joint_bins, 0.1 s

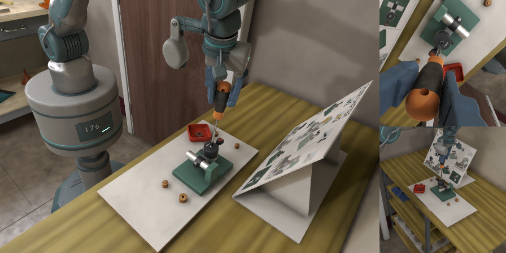R joints -8 35 68 12 83 -112, 634 136 259, -12 18 -98, -88 -47 2, 32. Torso joints 130. Base. Camera 978 -271 585, -56 54 -62, 66 75 5

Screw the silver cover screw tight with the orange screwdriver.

128 121 140 130 113 169 69 128 128 128 128
